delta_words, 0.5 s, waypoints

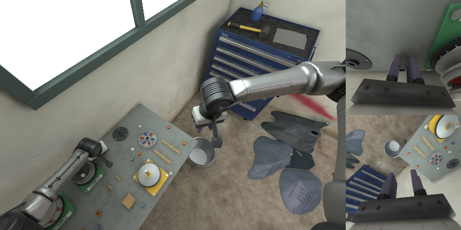R 113 477 244, -1 100 0, -97 -1 -25, 35. L -389 794 240, -13 98 16, -78 0 -63, 20. Base. Head -24 59. Camera 825, 0 85 52, 100 0 0

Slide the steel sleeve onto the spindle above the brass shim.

R right 0 L right 142 up 102 near 67 cw 24 close 3 B500500500
